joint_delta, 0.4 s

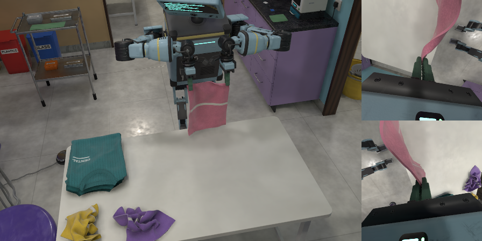R joints 132 34 -94 116 100 -88 -8, 425 -111 1131, 20 0 -98, 98 -1 20, 3. L joints 122 28 -82 114 95 -97 -4, 419 84 1128, 20 1 -98, -98 0 -20, 4. Torso joints 468. Base. Camera 1867 -353 2172, -75 10 -65, 16 99 -5

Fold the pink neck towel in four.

R453477473402479515424497 L457482476402467519417496 B500500500
